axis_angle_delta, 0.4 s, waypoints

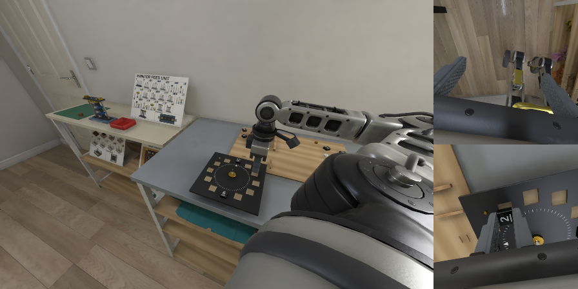R 240 -438 76, 0 0 -100, -33 94 0, 21. L 360 280 317, 0 0 -100, 0 -100 0, 110. Base. Head -49 34. Camera 98 -66 424, 54 -62 -57, -75 -66 0

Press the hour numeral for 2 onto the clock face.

right position: 0.0 0.0 -1.1; gripper: 0.0
left position: 0.0 0.0 0.0
base: 0.0 0.0 0.0
